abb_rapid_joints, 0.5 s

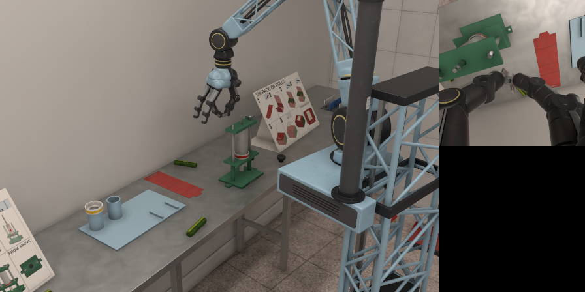R joints 22 18 36 117 -14 48 -60, 604 89 1096, 3 1 -100, 13 99 2, 10, tips 0 -22 175, 30 95 176, 0 11 178, -30 95 176. Torso joints 536. Base. Camera -696 1162 1729, 70 -57 -42, -64 -77 -1
MoveAbsJ [22.0,18.0,36.3,116.8,-13.9,47.5,-60.3], vmax, fine, tool0;
g_MoveTo 9.9;
Set_thumb [0.0,-22.4,175.5];
Set_index [30.3,94.9,176.1];
Set_middle [0.0,10.8,177.5];
Set_ring [-30.3,94.6,176.0];
Set_torso [536.2];
Set_base [0.0,0.0,0.0];

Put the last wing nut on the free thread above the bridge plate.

MoveAbsJ [23.6,17.6,34.6,118.6,-13.3,46.9,-59.1], vmax, fine, tool0;
g_MoveTo 0.0;
Set_thumb [0.0,-14.9,172.9];
Set_index [30.3,94.6,176.2];
Set_middle [0.0,0.2,173.1];
Set_ring [-30.3,94.9,175.6];
